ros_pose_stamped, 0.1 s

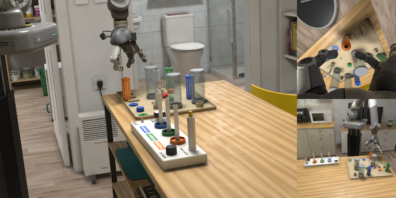R 353 354 146, 0 1 -100, 24 97 1, 47, tips 0 -36 158, 30 125 157, 0 34 160, -30 124 157. Base. Camera 951 -1618 534, -24 94 -25, 97 23 -7
pose: {position: {x: 0.3527, y: 0.3539, z: 0.1458}, orientation: {x: 0.120, y: 0.993, z: 0.006, w: 0.000}}
gripper: {position: 0.0467}
thumb: {thumb_x: 0.0000, thumb_y: -0.0360, thumb_z: 0.1581}
index: {index_x: 0.0303, index_y: 0.1245, index_z: 0.1567}
middle: {middle_x: 0.0000, middle_y: 0.0341, middle_z: 0.1601}
ring: {ring_x: -0.0303, ring_y: 0.1245, ring_z: 0.1569}
base: {forward: 0.0000, left: 0.0000, turn_left: 0.000}

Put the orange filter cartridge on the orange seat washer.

pose: {position: {x: 0.3528, y: 0.3541, z: 0.1387}, orientation: {x: 0.121, y: 0.993, z: 0.011, w: 0.003}}
gripper: {position: 0.0471}
thumb: {thumb_x: 0.0000, thumb_y: -0.0359, thumb_z: 0.1581}
index: {index_x: 0.0303, index_y: 0.1246, index_z: 0.1566}
middle: {middle_x: 0.0000, middle_y: 0.0346, middle_z: 0.1601}
ring: {ring_x: -0.0303, ring_y: 0.1242, ring_z: 0.1573}
base: {forward: -0.0001, left: 0.0000, turn_left: 0.000}
